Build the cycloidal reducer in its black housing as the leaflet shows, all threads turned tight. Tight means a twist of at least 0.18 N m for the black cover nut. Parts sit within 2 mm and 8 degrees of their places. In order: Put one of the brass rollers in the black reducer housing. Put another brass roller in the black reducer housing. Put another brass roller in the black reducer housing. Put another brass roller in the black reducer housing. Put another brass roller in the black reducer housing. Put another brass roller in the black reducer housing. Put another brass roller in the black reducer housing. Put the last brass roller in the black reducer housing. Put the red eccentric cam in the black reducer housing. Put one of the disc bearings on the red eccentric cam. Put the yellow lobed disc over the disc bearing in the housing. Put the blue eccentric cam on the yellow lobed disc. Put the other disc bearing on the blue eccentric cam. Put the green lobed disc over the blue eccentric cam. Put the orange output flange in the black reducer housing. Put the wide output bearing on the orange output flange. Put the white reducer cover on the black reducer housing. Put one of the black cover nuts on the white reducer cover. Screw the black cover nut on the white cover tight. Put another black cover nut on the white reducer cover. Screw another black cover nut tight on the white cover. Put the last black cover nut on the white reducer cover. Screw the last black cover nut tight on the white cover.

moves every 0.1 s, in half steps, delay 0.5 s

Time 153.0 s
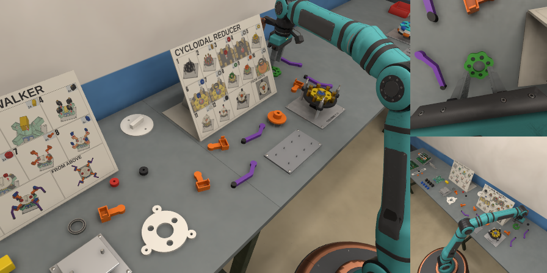C544 R586675552500600500436500423039

R498536498
R500534498
R500530498
R500522498
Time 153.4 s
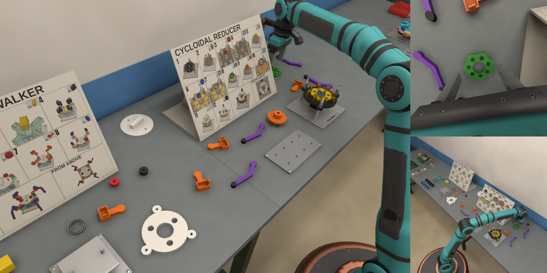C544 R586678552500600500436500423092

R500516498
hold
R500504498
hold
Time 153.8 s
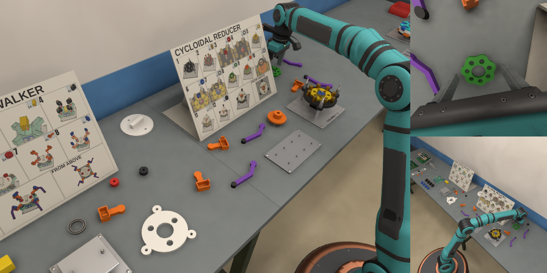C544 R585684552500600500436500423092

hold
hold
R500496498500500500460
R500496498500500500460
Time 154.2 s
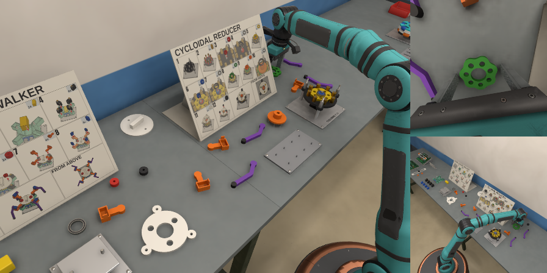C544 R585686552500600500436500423092

R500496498500500500460
R500498498500500500490
R500498498500500500490
R500498498500500500490
hold
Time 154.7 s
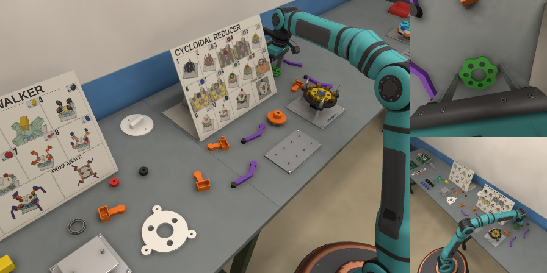C544 R585686552500600500436500423078

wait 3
R502480498
R502460498
R502430498
R504410494
R516406486
R532414473498500500500
R557428451496500498500
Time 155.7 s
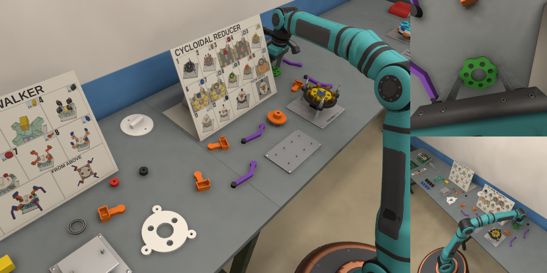C544 R585685552500600500436500423077

R579438433494500498500
R595448416492500496500
R604456404490496496500
R598462394490476498500
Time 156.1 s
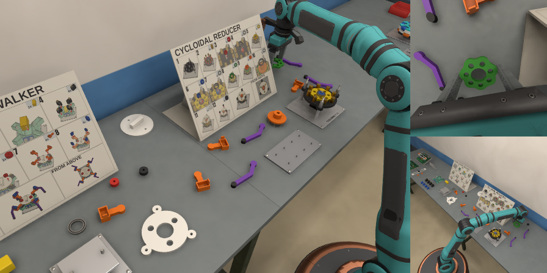C544 R587671551500600500436500423077

R588464386490454500500
R570466375490430502500
R552466371490414502500
R536468365488406504500
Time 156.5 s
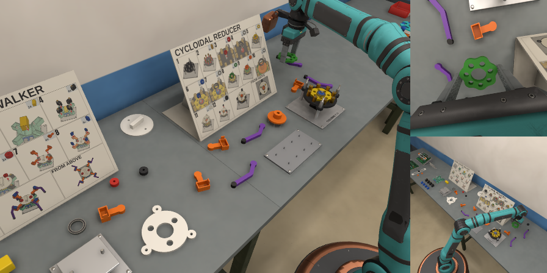C544 R601662539501600496436498423077

R524472364488402506500
R516484370488410508500
R510498380488420508500
R506522406490436506500
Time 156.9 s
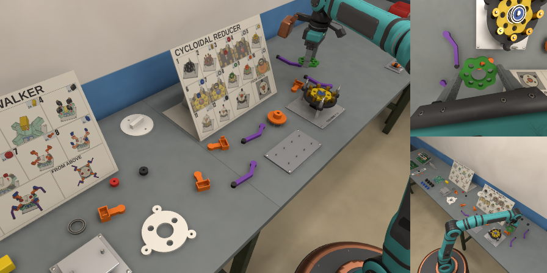C544 R613657522503600492458494409077

R503542432492452504500
R503554462496470504500
R502552480
R502536492
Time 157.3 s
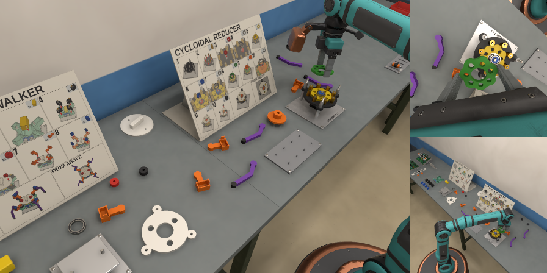C544 R618653498505599488515487402077

hold
hold
hold
hold
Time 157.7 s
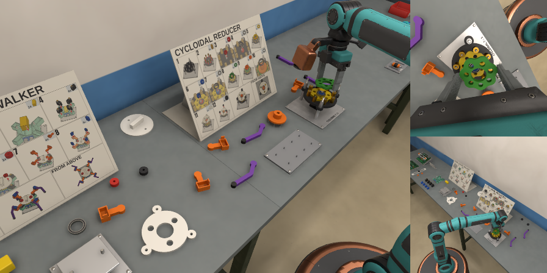C544 R618660490506599486536484408077

R500504498
R498510500
R498510502
R496508508
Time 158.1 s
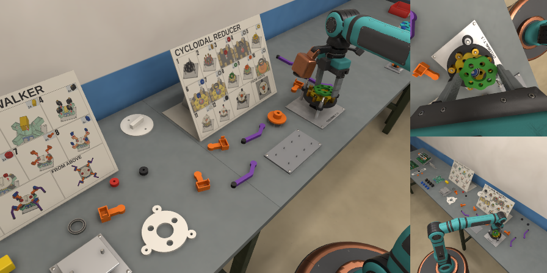C544 R618664490506599486537485408077

R496504510502500500500
R494504512504500502500
R496504510508500506500
R498504506512500510500
R498502502512502512500
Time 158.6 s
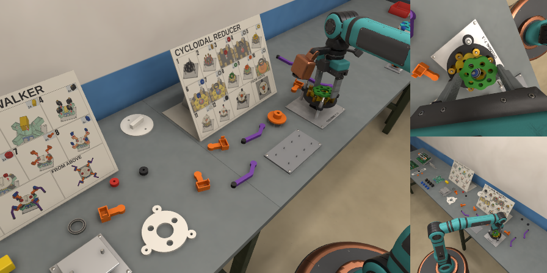C544 R618665490506599486537485408077

R498502498510504512500
R498500498508504510500
R500500498508502508500
R502500500506496504500
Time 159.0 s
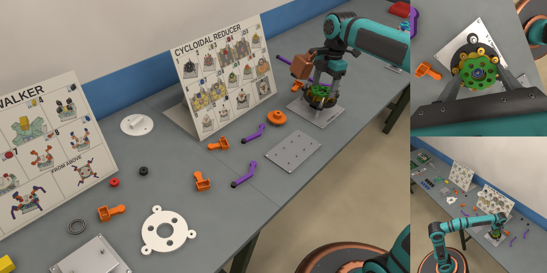C544 R617667492503599489537489408077

R504500500506490502500
R504500500506490502500
R504502500506494500500
R502500498502500496500
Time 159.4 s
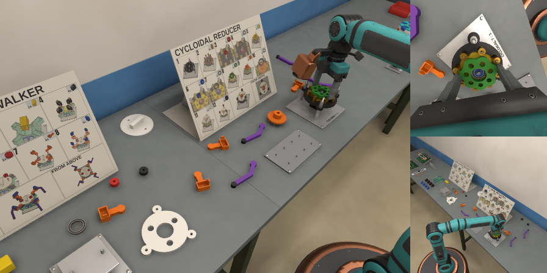C544 R617667492497600494536495407077

R500500498496504490500
R498500500492504488500
R498500498494504488500
R502500494
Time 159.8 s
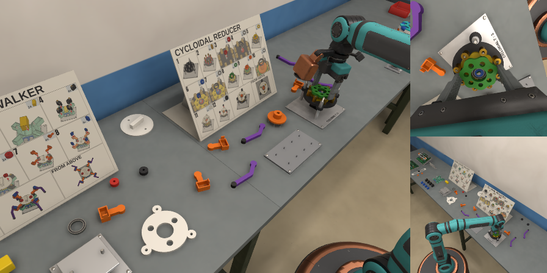C544 R617667493495600497540499408077

R504500490
R504500490500500500500
R502500492
R502500494502500502500
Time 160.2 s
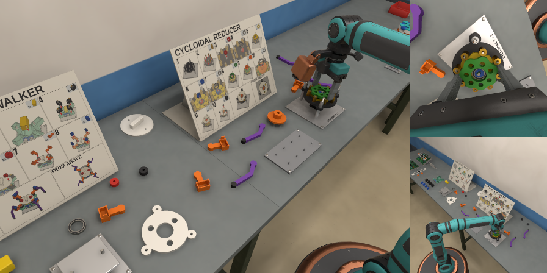C544 R617668493502600494538494408077

R500502496504500502500
R500504498506498502500
R500506500508498502500
R500506500
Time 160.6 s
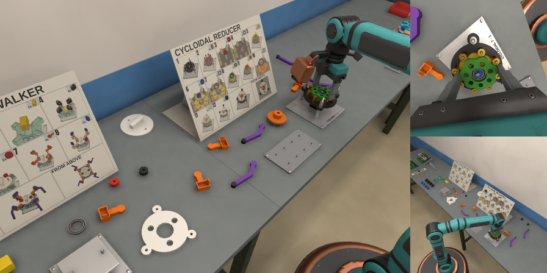C544 R617668492502600494537494407077

R500504500506500502500
R500502500
hold
hold
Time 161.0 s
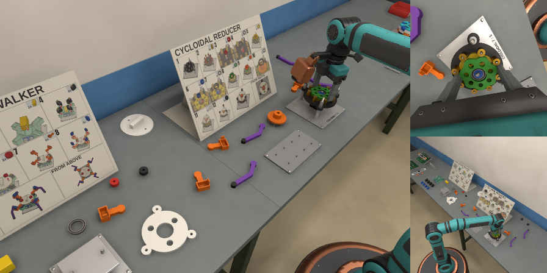C544 R617669492501600497538497407077

hold
R500500498500500502510
R500500498500500502508
hold
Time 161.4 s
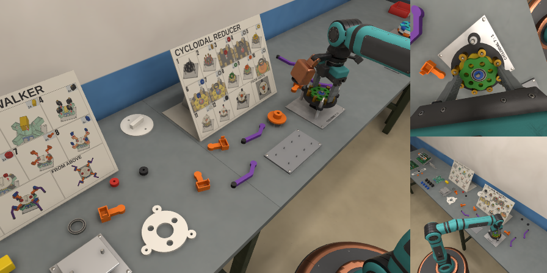C544 R617669492500600500538500407077

R500498498500500500500
hold
hold
R500482498
